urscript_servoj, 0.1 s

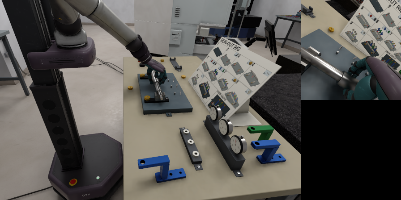R joints 79 63 60 126 49 -30 -100, 449 -141 923, 1 3 -100, 100 -8 0, 27, tips 14 25 124, 23 67 125, 6 67 125, -10 43 56, -22 42 51. Torso joints 772. Base. Camera 234 -911 1331, 20 81 -55, 98 -22 4
servoj([1.3872, 1.0919, 1.0455, 2.1942, 0.8544, -0.5196, -1.7425])
rq_move(182)
set_thumb([0.014, 0.025, 0.124])
set_index([0.023, 0.067, 0.125])
set_middle([0.006, 0.067, 0.125])
set_ring([-0.010, 0.043, 0.056])
set_little([-0.022, 0.042, 0.051])
set_torso([0.772])
set_base([0.000, 0.000, 0.0000])

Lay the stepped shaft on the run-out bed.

servoj([1.3901, 1.0857, 1.0433, 2.1918, 0.8597, -0.5101, -1.7473])
rq_move(222)
set_thumb([0.020, 0.067, 0.104])
set_index([0.021, 0.046, 0.117])
set_middle([0.005, 0.044, 0.115])
set_ring([-0.010, 0.043, 0.055])
set_base([0.000, 0.000, -0.0006])
